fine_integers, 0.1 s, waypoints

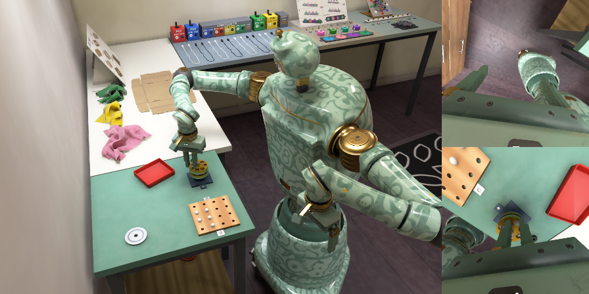R 451 -193 91, 0 0 -100, 70 -72 0, 17. L 313 319 136, -9 0 -100, 0 -100 0, 110. Base. Camera 843 780 924, -38 -71 -59, -87 50 -4
45082,-19277,9079,-29116,-11798,5,1700,31285,31932,13607,31377,52,-1357,11000,0,0,0

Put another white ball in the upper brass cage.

46133,-13350,9607,-29106,-11962,20,1700,31243,31958,13555,31340,37,-1118,11000,-1,-1,1
